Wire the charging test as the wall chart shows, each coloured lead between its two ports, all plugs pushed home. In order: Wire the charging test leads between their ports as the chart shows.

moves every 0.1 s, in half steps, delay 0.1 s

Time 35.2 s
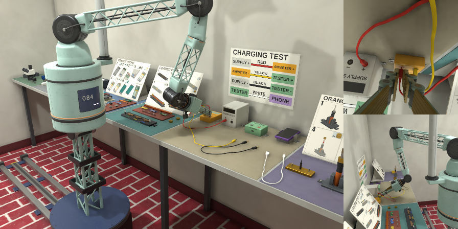C520 R549647675562549562429500570010e529493619

R500516500
R502520500
hold
R500512500
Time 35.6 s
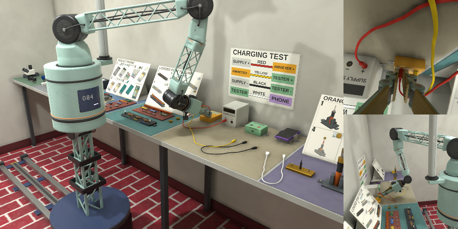C520 R549649675562548562429500570010e529495618

hold
hold
R500506500
R500502500498500502510
R500502500498500502509
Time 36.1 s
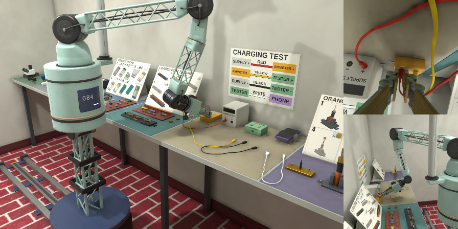C520 R549649675562548562429500570010e529495618

hold
hold
hold
hold
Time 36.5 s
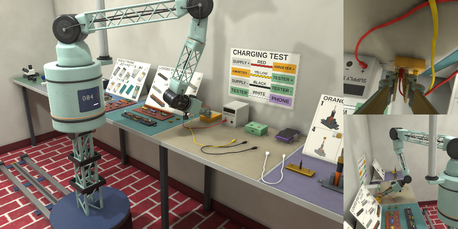C520 R549649675562549562429500570017e529494619

hold
hold
R498498498
R490492489
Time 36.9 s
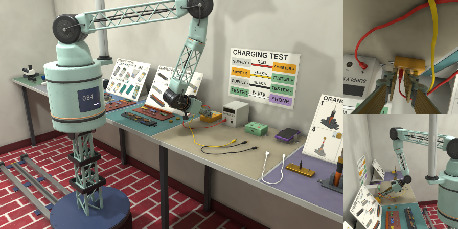C520 R548649675561549562429500570019e529494619

R479482479
R464470465496498499500
R457456454489492496500
R462436449473474480500
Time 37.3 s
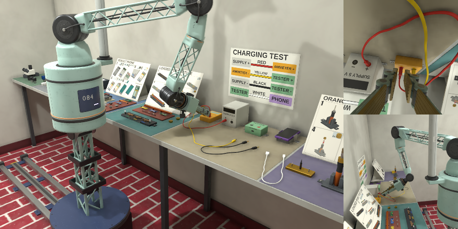C520 R542643669561550561428504569019e527488610

R476424447456454464505
R505446439445444456500
R532476428442440452500
R544500427442438450500
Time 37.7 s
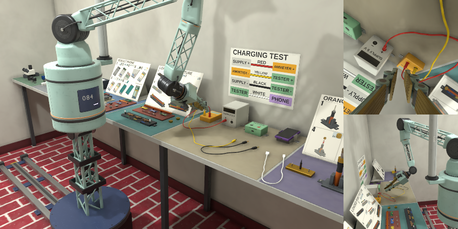C520 R542632656556555562418548531024e519470597

R542506427442438450500
R538510432440440452500
R537510436441440454500
R535510438441438454500
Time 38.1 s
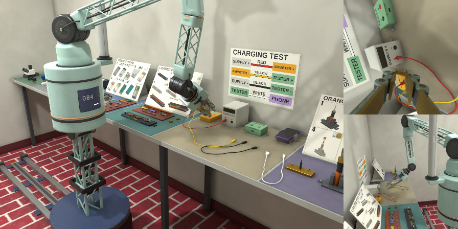C520 R550634641549562562442576471024e513464587

R535512440441438456500
R535514440441438458500
R535512438441436458500
R537510436441434460500
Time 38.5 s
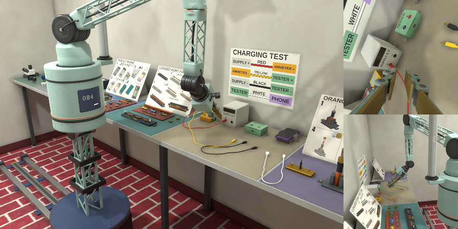C520 R557636628542571557493565424024e511459585

R539512435442434462500
R540514433442434464500
R542514429444438466500
R542512431451446471500
